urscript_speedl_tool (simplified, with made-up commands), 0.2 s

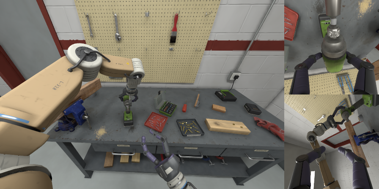R 25 358 237, -52 -31 79, -60 79 -10, 34, tips 0 -25 146, 0 25 147. L -97 417 557, -22 89 40, -97 -18 -14, 58, tips 0 42 146, 0 -33 146. Camera 628, 0 55 83, 100 0 0

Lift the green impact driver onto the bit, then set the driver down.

right: speedl(in_tool([0.000, 0.000, 0.000, 0.00, 0.00, 0.00]), a=5)
right: rq_move(186)
right: set_thumb([0.000, 0.000, 0.000])
right: set_index([0.000, 0.000, 0.000])
left: speedl(in_tool([-0.003, -0.004, -0.012, 0.00, 0.00, 0.00]), a=5)
left: rq_move(90)
left: set_thumb([0.000, 0.068, 0.001])
left: set_index([0.000, -0.068, -0.004])
